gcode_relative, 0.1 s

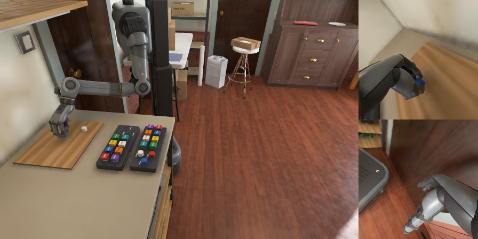R 28 -368 568, -25 1 -97, 97 0 -25, 96, tips 17 -13 122, 29 106 123, 6 107 125, -18 107 121. L 489 429 849, 1 1 -100, -63 -78 -1, 16, tips 17 -31 123, 25 -64 124, 6 -64 124, -13 -40 62. Base. Camera 271 1337 1468, -30 -76 -58, -93 36 1

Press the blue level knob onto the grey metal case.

T2 G91 G1 X-8.9 Y11.2 Z13.7 A-0.4 B0.2 C-7.2 S1.4
T2 M100 (ring) 0.0 0.0 -1.1
